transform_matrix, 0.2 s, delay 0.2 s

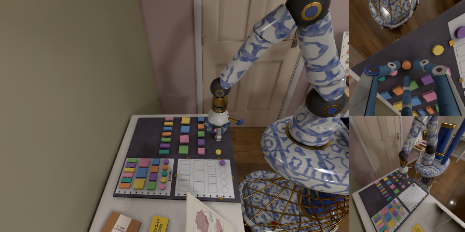R 407 -38 41, 0 0 -100, 86 51 0, 34, tips 0 -25 147, 22 12 147, -22 12 146. Base. Camera 473 565 715, 14 -72 -68, -99 -9 -11
matrix: -0.511 0.860 0.003 0.407 0.860 0.511 -0.003 -0.038 -0.004 0.001 -1.000 0.041; gripper: 0.034; thumb: 0.000 -0.025 0.147; index: 0.022 0.012 0.147; middle: -0.022 0.012 0.146
base: 0.000 0.000 0.000

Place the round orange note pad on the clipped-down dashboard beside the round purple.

matrix: -0.508 0.862 0.003 0.408 0.862 0.508 -0.006 -0.039 -0.006 0.000 -1.000 0.038; thumb: 0.000 -0.024 0.146
